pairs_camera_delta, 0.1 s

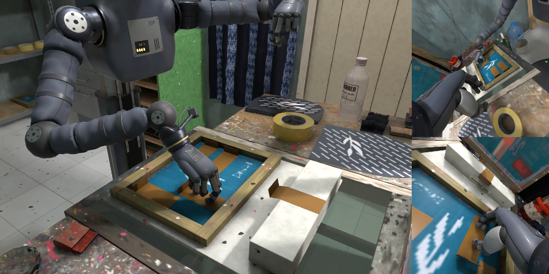R -8 142 796, 1 88 48, 83 26 -50, 28, tips 15 25 124, 24 68 125, 6 68 125, -10 40 66, -22 40 59. L 230 -297 972, 1 88 48, 59 -40 71, 28, tips 15 -25 124, 24 -68 125, 6 -68 125, -10 -40 66, -21 -39 59. Base. Camera 538, -1 -88 -48

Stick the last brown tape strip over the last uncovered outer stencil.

R: position x=+3 y=-14 z=-9 rotation rx=-0.1 ry=+0.4 rz=-0.2 grip=+1 thumb thumb_x=+0 thumb_y=+0 thumb_z=+0 index index_x=+0 index_y=+1 index_z=+0 middle middle_x=+0 middle_y=+1 middle_z=+0 ring ring_x=+0 ring_y=+1 ring_z=+0 little little_x=+0 little_y=+0 little_z=+0 | L: position x=+0 y=+0 z=+0 grip=+1 thumb thumb_x=+0 thumb_y=+0 thumb_z=+0 index index_x=+0 index_y=-1 index_z=+0 middle middle_x=+0 middle_y=+0 middle_z=+0 ring ring_x=+0 ring_y=+0 ring_z=-1 little little_x=+0 little_y=+0 little_z=+0 | base forward=+0 left=+0 turn_left=+0.0
